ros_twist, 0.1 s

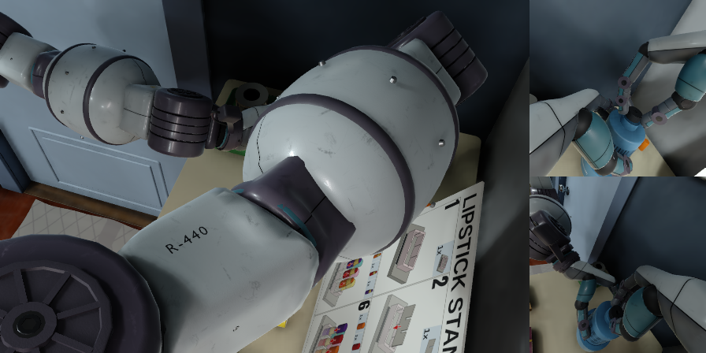R 749 -3 166, -1 -2 -100, -8 100 -2, 20, tips 21 37 153, 34 78 154, 9 77 154. L 745 0 90, 69 -51 -52, -60 -80 -1, 73, tips 22 -10 153, 34 -103 155, 9 -104 154. Base. Camera 565 -497 785, 8 57 -82, 99 -13 0

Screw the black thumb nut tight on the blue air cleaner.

right_twist: {linear: {x: -0.009, y: 0.000, z: 0.000}, angular: {x: 0.01, y: 0.02, z: -1.09}}
right_gripper: {position: 0.005}
right_thumb: {thumb_x: 0.000, thumb_y: 0.000, thumb_z: 0.000}
right_index: {index_x: 0.000, index_y: 0.000, index_z: 0.000}
right_middle: {middle_x: 0.000, middle_y: 0.000, middle_z: 0.000}
left_twist: {linear: {x: 0.000, y: 0.000, z: 0.000}, angular: {x: 0.00, y: 0.00, z: 0.00}}
left_gripper: {position: 0.058}
left_thumb: {thumb_x: 0.000, thumb_y: 0.000, thumb_z: 0.000}
left_index: {index_x: 0.000, index_y: 0.000, index_z: 0.000}
left_middle: {middle_x: 0.000, middle_y: 0.000, middle_z: 0.000}
cmd_vel: {linear: {x: 0.000, y: 0.000}, angular: {z: 0.00}}
